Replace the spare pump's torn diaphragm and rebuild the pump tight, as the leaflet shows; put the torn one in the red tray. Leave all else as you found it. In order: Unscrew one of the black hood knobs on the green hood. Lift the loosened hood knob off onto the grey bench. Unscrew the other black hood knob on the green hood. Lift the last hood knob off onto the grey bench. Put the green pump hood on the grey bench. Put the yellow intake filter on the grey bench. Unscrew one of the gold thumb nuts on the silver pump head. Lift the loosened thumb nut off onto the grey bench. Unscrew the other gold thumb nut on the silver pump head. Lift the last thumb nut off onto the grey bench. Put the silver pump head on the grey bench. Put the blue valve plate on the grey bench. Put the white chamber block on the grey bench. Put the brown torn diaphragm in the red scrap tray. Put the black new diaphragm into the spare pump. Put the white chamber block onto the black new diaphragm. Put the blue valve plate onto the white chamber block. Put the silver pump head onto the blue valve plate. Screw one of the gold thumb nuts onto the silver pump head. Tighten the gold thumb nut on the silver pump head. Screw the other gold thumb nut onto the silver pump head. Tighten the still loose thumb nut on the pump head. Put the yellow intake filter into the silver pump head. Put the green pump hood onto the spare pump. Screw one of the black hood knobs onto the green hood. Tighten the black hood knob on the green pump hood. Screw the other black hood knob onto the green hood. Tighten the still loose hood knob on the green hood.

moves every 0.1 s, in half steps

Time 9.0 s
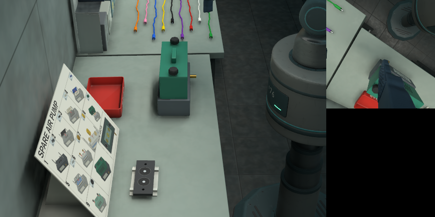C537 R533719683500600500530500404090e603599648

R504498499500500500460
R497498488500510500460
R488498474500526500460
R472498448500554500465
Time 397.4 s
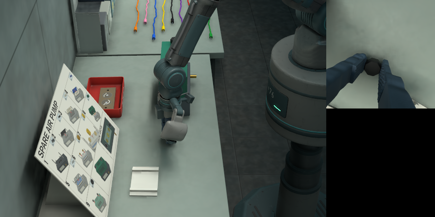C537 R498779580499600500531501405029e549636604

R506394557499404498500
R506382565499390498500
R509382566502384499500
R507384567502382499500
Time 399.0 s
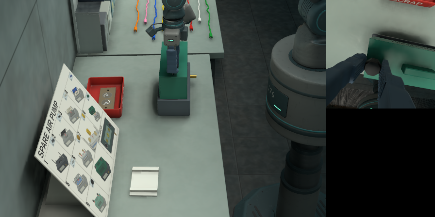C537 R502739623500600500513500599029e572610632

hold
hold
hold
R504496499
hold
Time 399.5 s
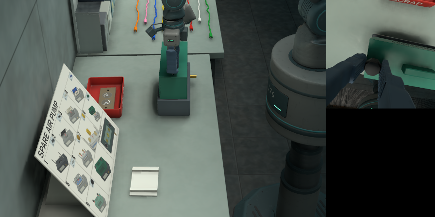C537 R502739623500600500513500599029e572610632

hold
hold
R501502498
R501504498
R502508499
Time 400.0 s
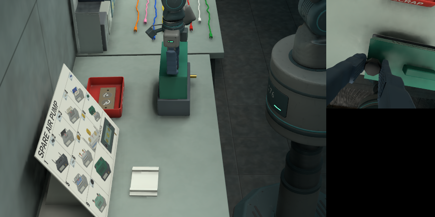C537 R502740623500600500513500599029e572610632

R502510501
hold
hold
hold
R504498501
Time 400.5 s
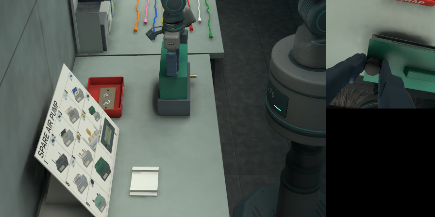C537 R502742623500600500514500599029e571611632

R504502501501508502500
R510502499500546500500
R513502496500588500500
R517502493500614500500
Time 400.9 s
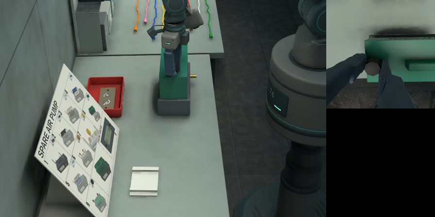C537 R503742622499600500543500590029e571611632

R516502489500622500500
R513502486500624500500
R510502485500624500500
R505502482500624500500
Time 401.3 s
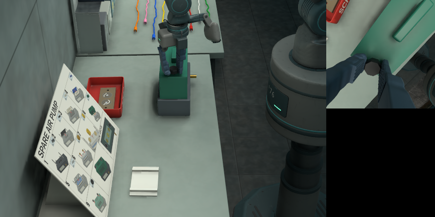C537 R505742620499600501597501524029e573610631

R501502483498624501500
R497502482498624501500
R493502483498624501500
R490502486498624501500
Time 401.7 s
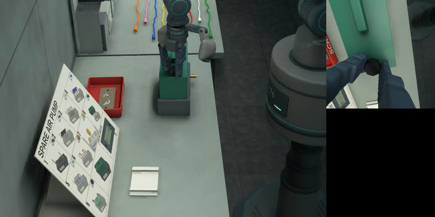C537 R505742617500600501580501440029e572611629

R488502489499624502500
R485502492499624502500
R484502496499624502500
R484502501499624502500
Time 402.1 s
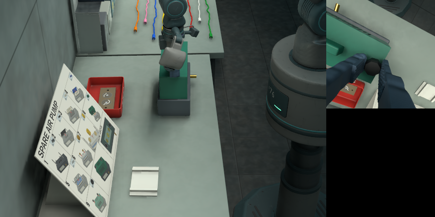C537 R502742615501600501503501400029e570612629

R485502504501624502500
R486502508501624502500
R486502510501624504500
R489502514501624504500
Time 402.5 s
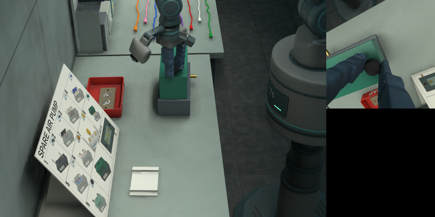C537 R499742616501600500425500434029e568613629

R492502517501624502500
R497502518502624501500
R501502518502624501500
R505502517502624501500
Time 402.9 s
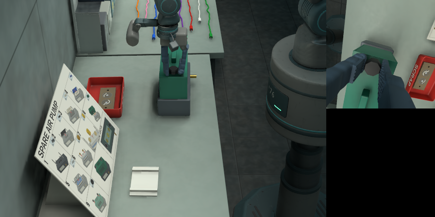C537 R498742620500600500401500517029e568613631

R509502516502624501500
R512502513502620499500
R514502511502610499500
R510502507502570499500
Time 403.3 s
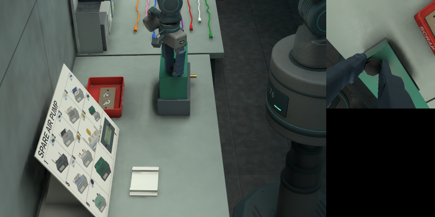C537 R499742622499600500447500585029e569612632

R506502505502528499500
R502502501502506499500
R502502501
hold
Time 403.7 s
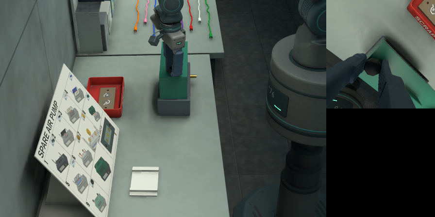C537 R500742622500600500458500591029e569612632

R502502501502500499512
hold
hold
hold
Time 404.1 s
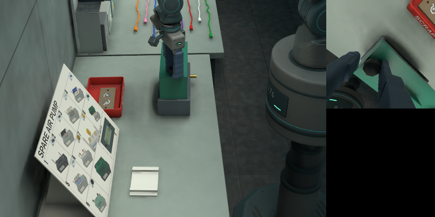C537 R500742623500600500458500591041e569612632

R502498499500494500500
R496498501500466500500
R490498501500432500500
R488498493500404500500
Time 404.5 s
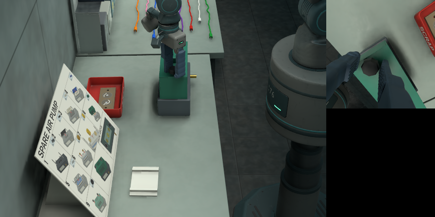C537 R498743623500600500431500573041e568613632

R490496486500386500500
R494496481501378502500
R498496480499376502500
R502498479498378501500
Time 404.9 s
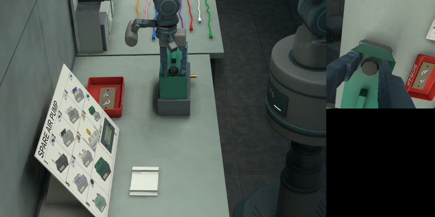C537 R497742619499600500400499494041e567613630

R505498480500378500500
R510498483500378500500
R516496483500376500500
R519496488500376500500
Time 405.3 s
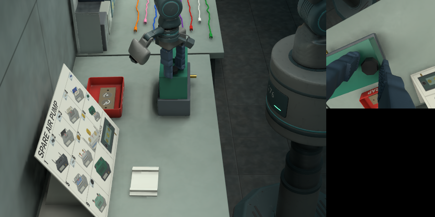C537 R499742615499600501442500419041e568613628

R521498492500378500500
R522498496499378498500
R523498500499378498500
R522498504499376498500
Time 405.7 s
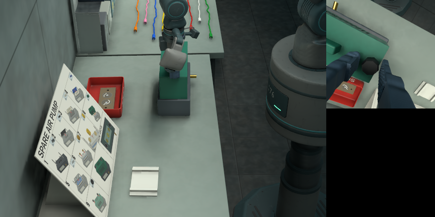C537 R503742614500600501526501403041e570612628

R521498508500376500500
R518496511500378500500
R517496516500378500500
R512498519499376498500
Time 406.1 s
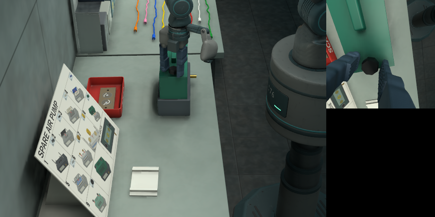C537 R506742617499600500591501459041e573610629

R508498521501376498500
R502498520502378499500
R497498520500378500500
R495498518500378500500
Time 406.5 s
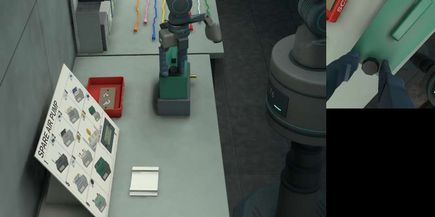C537 R506742621500600500589500545041e573610631

R490498517500380500500
R489498514502392499500
R490498507502412499500
R494498500501448502500
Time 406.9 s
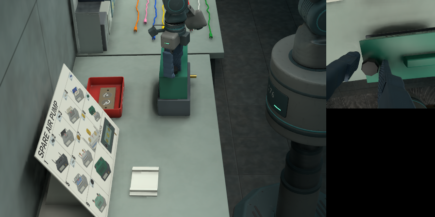C537 R503742623500600500538500592041e571611632

R498496494501480502460
R500496494
hold
hold
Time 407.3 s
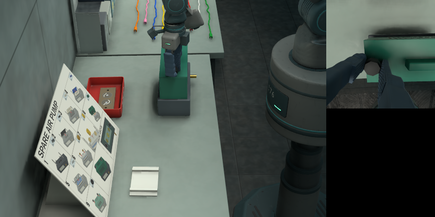C537 R503742623500600501535499594029e571611632

hold
hold
R502498499498506501500
R506498498498534501500
R509498495498568501500
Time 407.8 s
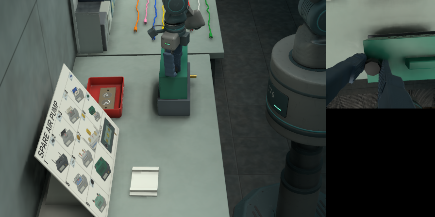C537 R503742622500600501543499590029e571611632

R510498491498598501500
R511498488498614501500
R509498487498620501500
R506498486498622501500
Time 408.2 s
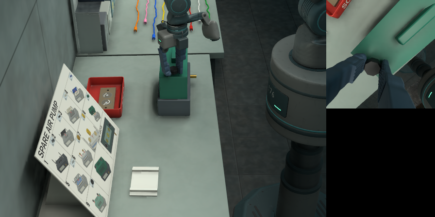C537 R505742620500600501594500534029e572610631

R502498485499624502500
R497498484499624502500
R496498485499624502500
R492498488499622502500
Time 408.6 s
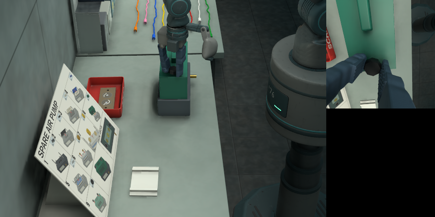C537 R505742617500600501586500448029e572611629

R489498491499622502500
R488498493499622502500
R486498496501624502500
R485498500501624502500
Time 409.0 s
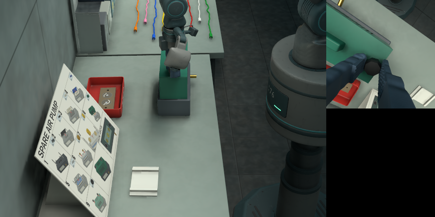C537 R502742615501600500514500401029e570612629

R487498504501624502500
R487498506501622502500
R488498510501622502500
R491498513502622501500
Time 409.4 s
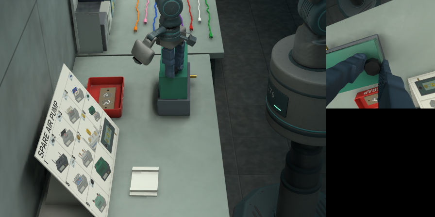C537 R499742616500600500432500426029e568613629

R494498514502624501500
R496498516502624501500
R501498516502622501500
R504498515502622501500
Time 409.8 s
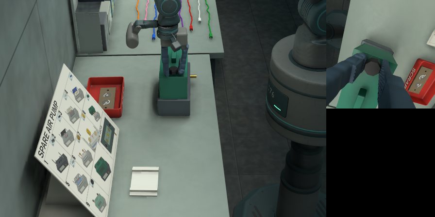C537 R498742619500600500400500506029e568613630

R506498515502622499500
R510498514502620499500
R511498509502608499500
R510498507502588499500
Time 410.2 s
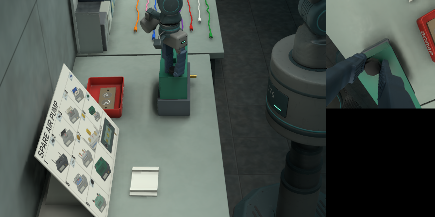C537 R499742622499600500438500579029e569612632

R507498504502552499500
R504498501
hold
hold
R502498499500500500512
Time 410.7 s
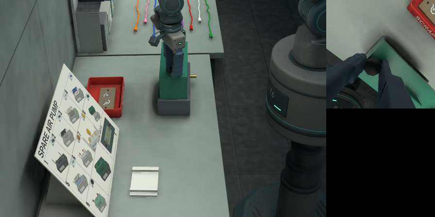C537 R500742622500600500458500591029e569612632

hold
hold
hold
R500498500502482499500
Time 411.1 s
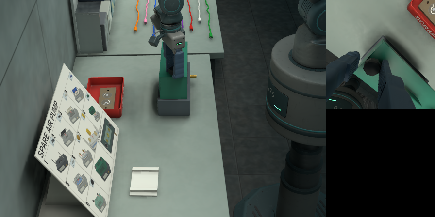C537 R500742623500600500458500591041e569612632

R492498500500450500500
R487498498500416500500
R487498491500392500500
R493496483500382500500
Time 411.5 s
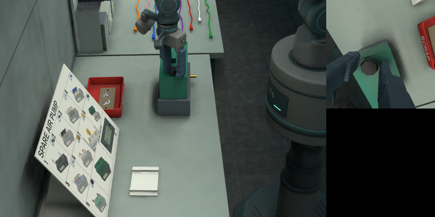C537 R497742622500600500418500557041e567613631

R496496480500378500500
R500498479500376500500
R505498480498376501500
R509498481498378501500
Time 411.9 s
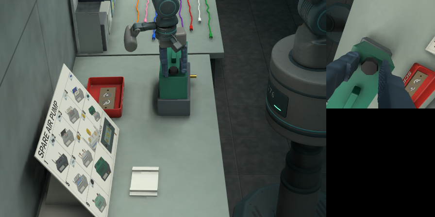C537 R497742618500600501404500472041e567614629

R514496483498378501500
R516498485500376500500
R519498488500376500500
R521498494500378500500
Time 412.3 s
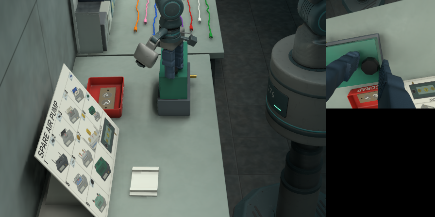C537 R500742614500600501461500408041e569613628

R522496498500378500500
R521496502499378498500
R523498506499376498500
R520498511499376498500
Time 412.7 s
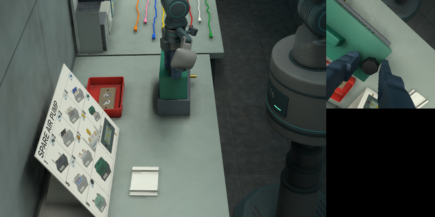C537 R504742615500600500547501412041e571611628

R517498516500378500500
R513498517500378500500
R510498520500378500500
R506498521502376499500
